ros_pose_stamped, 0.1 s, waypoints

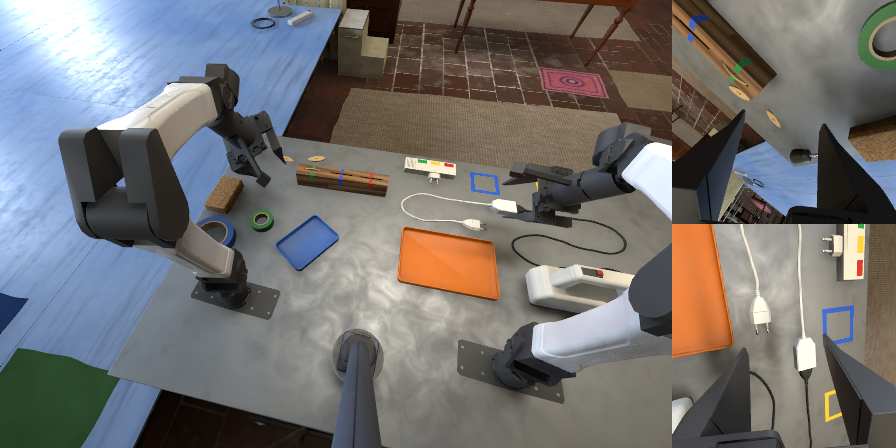R 393 -257 130, 34 31 -89, 90 15 40, 75. L 349 308 125, 44 -15 -88, -48 79 -38, 75. Camera -92 18 632, 53 14 -84, 26 -97 0
right_pose: {position: {x: 0.3932, y: -0.2571, z: 0.1295}, orientation: {x: 0.607, y: 0.759, z: 0.233, w: 0.038}}
right_gripper: {position: 0.0750}
left_pose: {position: {x: 0.3486, y: 0.3080, z: 0.1251}, orientation: {x: -0.291, y: 0.926, z: -0.141, w: 0.195}}
left_gripper: {position: 0.0750}

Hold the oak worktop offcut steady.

right_pose: {position: {x: 0.4013, y: -0.2139, z: 0.1362}, orientation: {x: 0.461, y: 0.851, z: 0.246, w: 0.055}}
left_pose: {position: {x: 0.3615, y: 0.3016, z: 0.1276}, orientation: {x: -0.350, y: 0.909, z: -0.163, w: 0.157}}
